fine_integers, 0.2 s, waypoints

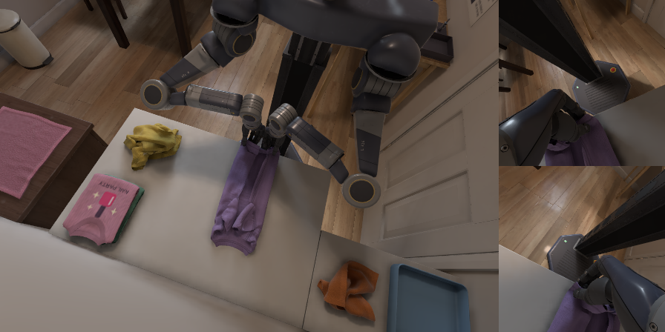R 202 -102 808, 42 -1 -91, -91 4 -42, 1, tips 16 37 126, 22 53 126, 4 53 127, -13 47 122, -27 49 109. L 193 19 807, 42 8 -91, 88 20 42, 2, tips 15 -36 125, 21 -53 126, 4 -53 126, -13 -47 122, -28 -49 109. Base. Camera 657 34 1615, -41 -9 -91, -37 92 7
20236,-10250,80771,-19340,20248,-4407,98,1556,3681,12629,2176,5275,12639,403,5284,12676,-1302,4696,12182,-2697,4911,10933,19266,1902,80696,17673,21964,4773,176,1525,-3626,12542,2093,-5270,12619,372,-5335,12626,-1282,-4729,12215,-2768,-4932,10944,0,0,0

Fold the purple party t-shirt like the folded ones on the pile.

20357,-10194,83536,-19491,20193,-4436,36,1637,5510,12036,2056,4344,12341,435,4728,12402,-1287,4735,12153,-2711,4933,10931,19404,1779,83566,17505,22267,4926,0,1622,-5293,11972,2004,-4256,12230,428,-4799,12396,-1274,-4741,12200,-2769,-4977,10941,5,-5,5
